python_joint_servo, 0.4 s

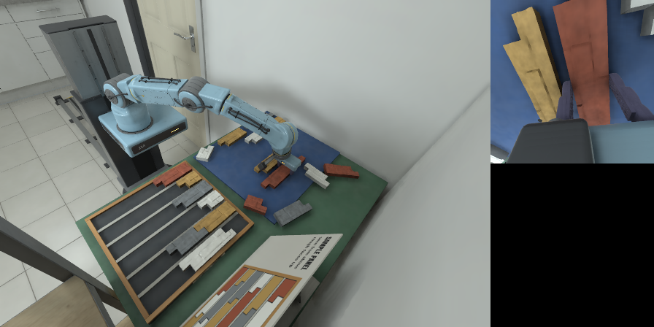R joints -15 69 13 39 -20 80 -95, 733 282 32, 0 26 -97, 100 2 0, 49. Torso joints 498. Camera 1012 -289 700, -43 52 -74, 72 69 7
arm.servo_j([-0.266, 1.206, 0.221, 0.683, -0.353, 1.393, -1.661])
arm.gripper.move(0.049)
torso.move(0.498)

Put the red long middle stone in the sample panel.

arm.servo_j([-0.266, 1.189, 0.218, 0.679, -0.358, 1.418, -1.663])
arm.gripper.move(0.040)
